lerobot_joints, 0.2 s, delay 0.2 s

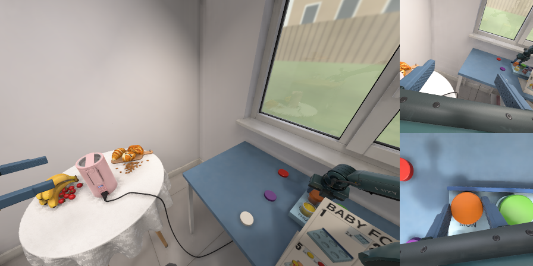R joints 61 85 -94 83 -111 45 63, 392 -619 831, 24 -27 -93, -77 -64 -1, 55. L joints 39 107 -57 118 14 37 -111, 416 324 1135, 62 -76 -19, -78 -63 -1, 110. Torso joints 436. Base. Camera 116 -14 1388, 84 -16 -51, -18 -98 0
{"right_j1.pos": 60.7, "right_j2.pos": 84.7, "right_j3.pos": -93.7, "right_j4.pos": 83.2, "right_j5.pos": -111.0, "right_j6.pos": 44.5, "right_j7.pos": 62.8, "right_grip.pos": 50, "left_j1.pos": 38.9, "left_j2.pos": 107.3, "left_j3.pos": -56.6, "left_j4.pos": 117.9, "left_j5.pos": 14.3, "left_j6.pos": 36.7, "left_j7.pos": -110.6, "left_grip.pos": 100, "t1.pos": 436.4, "forward.pos": 0.0, "left.pos": 0.0, "turn_left.pos": 0.0}

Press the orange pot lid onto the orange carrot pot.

{"right_j1.pos": 59.1, "right_j2.pos": 82.7, "right_j3.pos": -94.5, "right_j4.pos": 80.4, "right_j5.pos": -110.5, "right_j6.pos": 42.1, "right_j7.pos": 62.7, "right_grip.pos": 41, "left_j1.pos": 38.6, "left_j2.pos": 107.1, "left_j3.pos": -55.9, "left_j4.pos": 118.0, "left_j5.pos": 13.9, "left_j6.pos": 36.2, "left_j7.pos": -109.9, "left_grip.pos": 100, "t1.pos": 435.6, "forward.pos": 0.1, "left.pos": 0.0, "turn_left.pos": 0.0}
